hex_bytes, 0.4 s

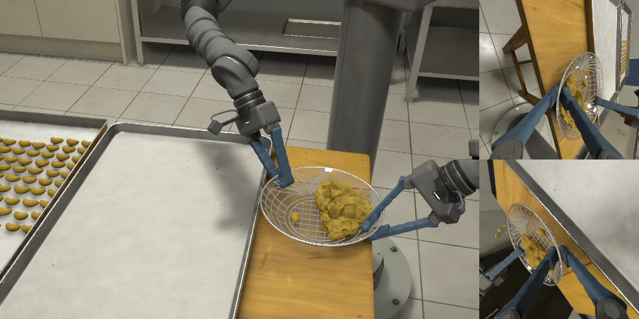R 92 668 853, 40 76 -51, -47 65 60, 2. L 244 668 711, -69 71 8, -61 -65 46, 2. Camera 708, 0 58 81, 100 0 0

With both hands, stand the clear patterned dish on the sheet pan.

80271C6E6800800800FFF85D8F66FE800800800FFF
